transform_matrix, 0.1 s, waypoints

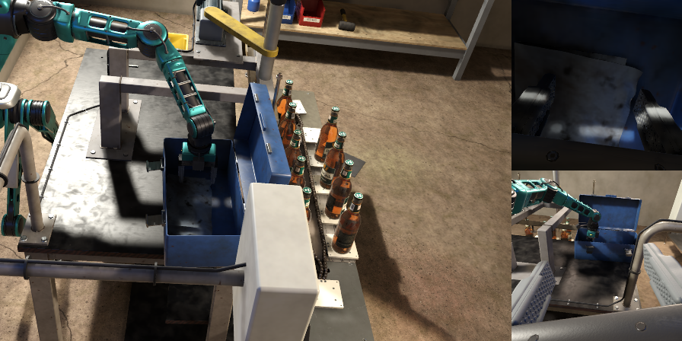R 350 -58 407, -8 99 -7, 96 9 26, 94. L 268 684 40, -10 2 -99, -1 100 3, 83. Camera 1567 627 1177, -76 13 -64, 6 99 14
right matrix: -0.266 0.961 -0.077 0.350 0.046 0.093 0.995 -0.058 0.963 0.261 -0.069 0.407; gripper: 0.094
left matrix: -0.995 -0.011 -0.100 0.268 -0.014 1.000 0.024 0.684 0.100 0.026 -0.995 0.040; gripper: 0.083

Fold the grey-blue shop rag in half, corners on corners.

right matrix: -0.266 0.961 -0.078 0.350 0.046 0.093 0.995 -0.058 0.963 0.261 -0.069 0.407
left matrix: -0.996 -0.012 -0.094 0.273 -0.016 0.999 0.043 0.695 0.093 0.045 -0.995 0.036; gripper: 0.080
